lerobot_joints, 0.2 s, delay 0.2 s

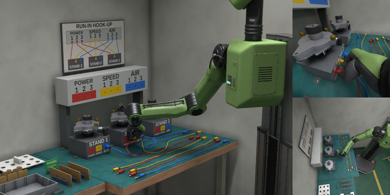R joints 4 43 81 -95 152, 390 -595 54, 38 -41 -83, -82 -55 -11, 0, tips 9 42 120, 15 63 126, 6 45 63, -11 43 56. Torso joints 714. Base. Camera 863 1562 733, -25 -95 -21, -97 25 -1
{"j1.pos": 4.5, "j2.pos": 42.6, "j3.pos": 80.8, "j4.pos": -95.2, "j5.pos": 151.8, "grip.pos": 0, "thumb_x.pos": 9.2, "thumb_y.pos": 42.1, "thumb_z.pos": 120.4, "index_x.pos": 15.1, "index_y.pos": 63.0, "index_z.pos": 126.2, "middle_x.pos": 6.3, "middle_y.pos": 45.2, "middle_z.pos": 63.1, "ring_x.pos": -10.8, "ring_y.pos": 42.8, "ring_z.pos": 55.6, "t1.pos": 713.6, "forward.pos": 0.0, "left.pos": 0.0, "turn_left.pos": 0.0}

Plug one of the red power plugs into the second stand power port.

{"j1.pos": 2.9, "j2.pos": 42.9, "j3.pos": 82.5, "j4.pos": -95.1, "j5.pos": 152.5, "grip.pos": 0, "thumb_x.pos": 19.4, "thumb_y.pos": 71.1, "thumb_z.pos": 104.4, "index_x.pos": 24.8, "index_y.pos": 17.5, "index_z.pos": 99.6, "middle_x.pos": 6.3, "middle_y.pos": 45.2, "middle_z.pos": 63.0, "ring_x.pos": -10.8, "ring_y.pos": 42.8, "ring_z.pos": 55.5, "t1.pos": 713.5, "forward.pos": 0.2, "left.pos": 0.0, "turn_left.pos": 0.0}
